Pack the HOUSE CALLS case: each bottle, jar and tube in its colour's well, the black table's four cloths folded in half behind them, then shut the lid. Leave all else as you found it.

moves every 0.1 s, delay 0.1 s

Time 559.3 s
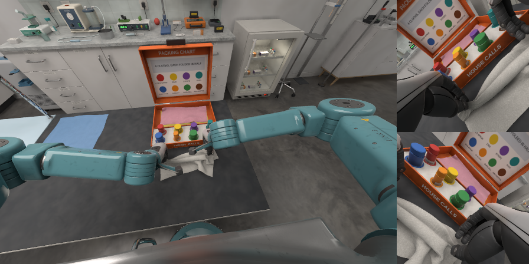C552 R509619320502599486486514598013t515533624i521561625m504561625e585559306 L465623309500600500514500401000t516443620i521431625m504433623e397562278 E492552

R497500499496500499500
R497500499496500499500
R498500499496500500500
R498500499496500500500
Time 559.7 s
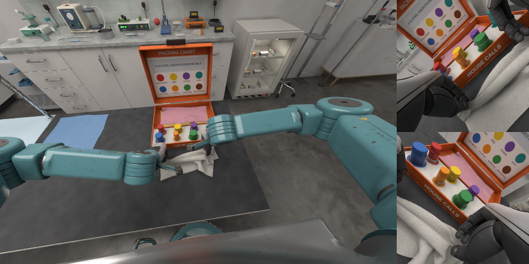C552 R508619319503598481487520597014t515533624i521562625m504561625e584559306 L465623309500600500514500401000t516443620i521431625m504433623e397562278 E492552

R498500499496500499500
R497500500496500499500
R498502500497500500500
R498504500497500500500
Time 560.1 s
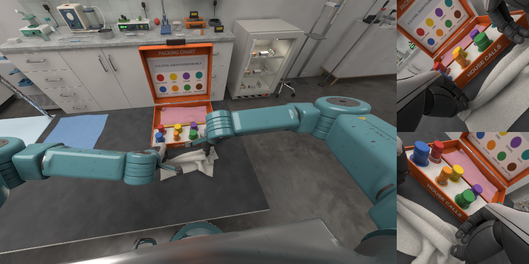C552 R507619319504597475487526596014t515533624i521562625m504561625e583559307 L465623309500600500514500401000t516443620i521431625m504433623e397562278 E492552

R499508499
R499509499
R500509500
R500508500
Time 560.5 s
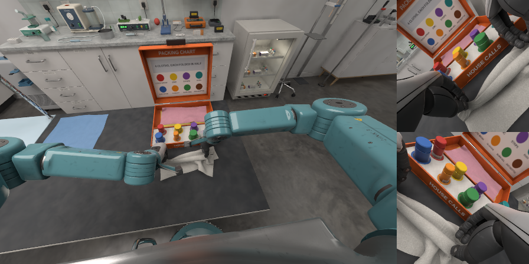C552 R507621318504596472487528595014t515533624i521562625m504561625e582560307 L465623308500600500514500401000t516443620i521431625m504433623e397562278 E492552

R500506500
R500503500
hold
hold
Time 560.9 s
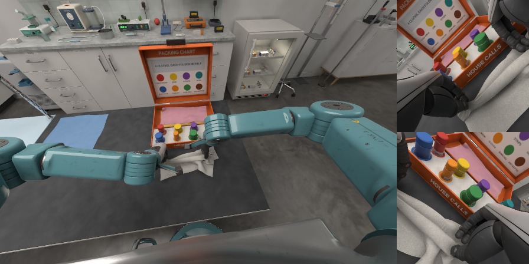C552 R507624318504596472487528595014t515533624i521562625m504561625e582561306 L465623309500600500514500401000t516443620i521431625m504433623e397562278 E492552

R501500499502500500500t500498500i500501500m500502500
R501501499503500500500t500497500i500503500m500503500
R500501499506500501500
R500501499508500501500
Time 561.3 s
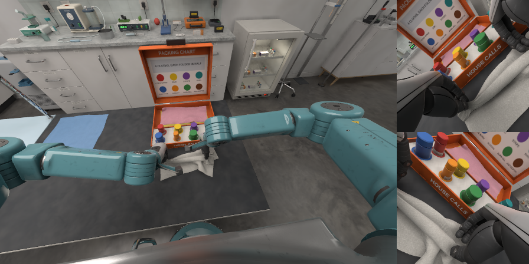C552 R507624318503597475487525596018t515531624i521563625m504563625e582562306 L465623309500600500514500401000t516443620i521431625m504433623e397562278 E492552

R501502498511500501500e501502499
R501503497512500501500
R500502497511500502500
R500502497509500502500
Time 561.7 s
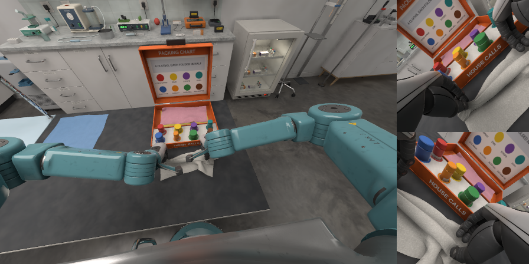C552 R507625318502600491486509599020t515530624i521564625m504564625e582563306 L465623309500600500514500401000t516443620i521431625m504433623e397562278 E492552

R501501499507500501500
R500501499505500500500
hold
hold
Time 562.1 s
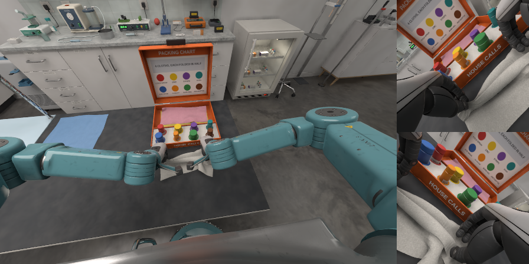C552 R507625318500600500486500599020t515530624i521564625m504564625e582565305 L465623309500600500514500401000t516443620i521431625m504433623e397562278 E492552

hold
L500499500
L500497499
Rt500499500 L500495499
L500493498
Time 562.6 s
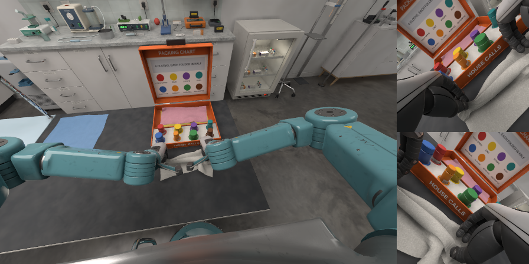C552 R507625318500600500486500599020t515530624i521564625m504564625e582565305 L465622308500600500514500401000t516443620i521431625m504433623e397562278 E492552

L501490497
L501488497
L501487497
L501488497
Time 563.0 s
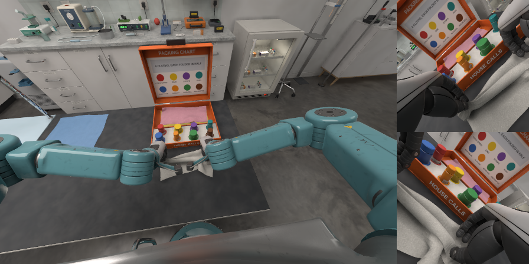C552 R507625318500600500486500599020t515529624i521564625m504564625e582565305 L466618307500600500514500401000t516443620i521431625m504433623e396561279 E492552

L501490497
L501491498
L501494498
L500497499
